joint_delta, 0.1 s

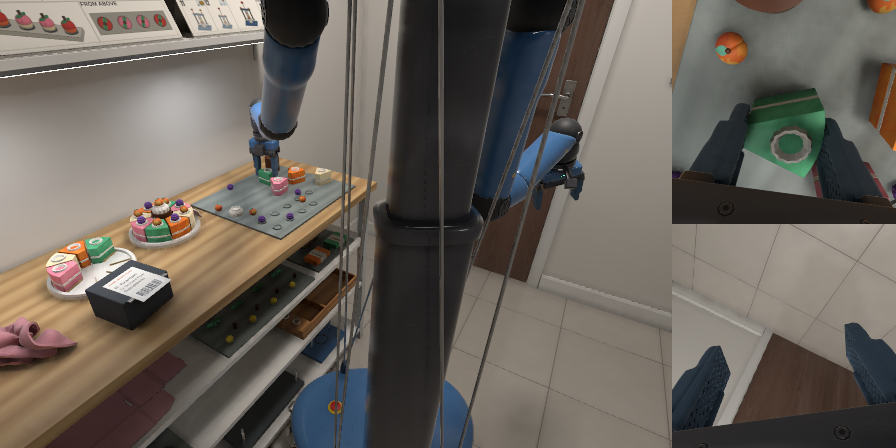R joints 54 -13 126 0 -92 -55, 281 -495 94, 21 -29 -93, 3 96 -29, 94. L joints 15 39 50 0 -89 146, 631 367 46, 0 0 -100, -33 -95 0, 54. Torso joints 711. Base. Camera -695 181 603, 86 -4 -51, -5 -100 0

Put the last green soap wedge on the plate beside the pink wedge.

L500498515500488500492 B500500500
